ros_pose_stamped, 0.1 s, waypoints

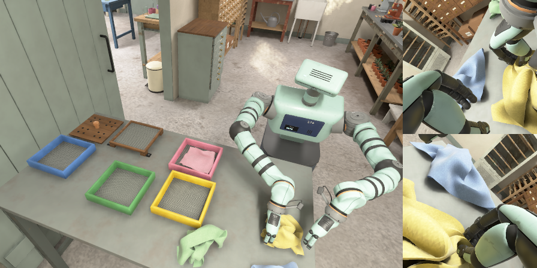R 726 -67 13, 3 0 -100, 99 -14 3, 1, tips 13 33 102, 17 46 104, 4 48 104. L 722 59 87, 0 0 -100, -87 50 0, 31, tips 13 -18 105, 18 -61 106, 3 -61 105. Base. Camera 1230 -201 858, -74 -22 -63, -32 94 4
right_pose: {position: {x: 0.7261, y: -0.0668, z: 0.0127}, orientation: {x: 0.753, y: 0.658, z: 0.012, w: 0.009}}
right_gripper: {position: 0.0009}
right_thumb: {thumb_x: 0.0134, thumb_y: 0.0333, thumb_z: 0.1022}
right_index: {index_x: 0.0175, index_y: 0.0459, index_z: 0.1038}
right_middle: {middle_x: 0.0036, middle_y: 0.0477, middle_z: 0.1038}
left_pose: {position: {x: 0.7224, y: 0.0585, z: 0.0867}, orientation: {x: 0.500, y: -0.866, z: 0.001, w: 0.001}}
left_gripper: {position: 0.0305}
left_thumb: {thumb_x: 0.0126, thumb_y: -0.0178, thumb_z: 0.1048}
left_index: {index_x: 0.0176, index_y: -0.0609, index_z: 0.1057}
left_middle: {middle_x: 0.0031, middle_y: -0.0610, middle_z: 0.1052}
base: {forward: 0.0000, left: 0.0000, turn_left: 0.000}

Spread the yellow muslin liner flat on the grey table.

right_pose: {position: {x: 0.7234, y: -0.0697, z: 0.0349}, orientation: {x: 0.755, y: 0.656, z: 0.006, w: 0.006}}
right_gripper: {position: 0.0000}
right_thumb: {thumb_x: 0.0144, thumb_y: 0.0392, thumb_z: 0.1001}
right_index: {index_x: 0.0172, index_y: 0.0408, index_z: 0.1019}
right_middle: {middle_x: 0.0036, middle_y: 0.0457, middle_z: 0.1031}
left_pose: {position: {x: 0.7228, y: 0.0582, z: 0.0867}, orientation: {x: 0.500, y: -0.866, z: 0.000, w: 0.001}}
left_thumb: {thumb_x: 0.0126, thumb_y: -0.0178, thumb_z: 0.1049}
left_index: {index_x: 0.0176, index_y: -0.0604, index_z: 0.1047}
left_middle: {middle_x: 0.0031, middle_y: -0.0622, middle_z: 0.1043}
base: {forward: -0.0002, left: -0.0002, turn_left: 0.000}
